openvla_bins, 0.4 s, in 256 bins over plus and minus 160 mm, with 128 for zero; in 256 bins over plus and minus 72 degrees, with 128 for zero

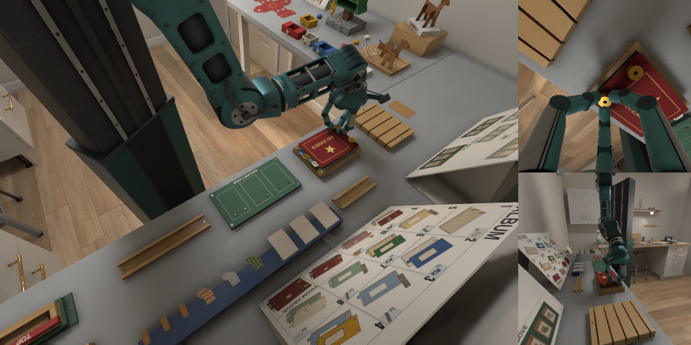R 239 -141 765, -1 58 82, -69 59 -42, 14, tips 0 -15 151, 14 8 152, -13 7 152. Base. Camera 607, -1 -57 -82

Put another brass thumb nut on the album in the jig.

128 128 128 129 135 137 0 128 128 128 129 129 129 127 129 129 128 128 128
